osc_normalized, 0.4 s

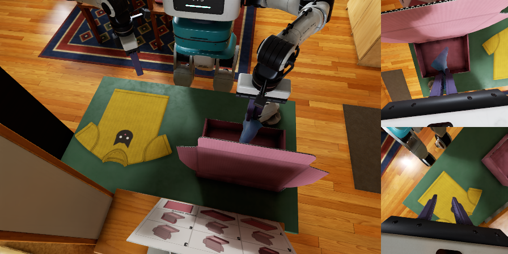R 410 -190 272, 0 0 -100, 82 57 0, 48. L 576 261 303, 0 0 -100, 1 -100 0, 7. Base. Camera 968 180 903, -46 -15 -87, -22 97 -5

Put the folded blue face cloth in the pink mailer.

[0.000, 0.000, 0.000, 0.000, 0.000, 0.000, 0.25, 0.006, 0.041, -0.267, 0.000, 0.000, 0.000, 0.88, 0.000, 0.000, 0.000]
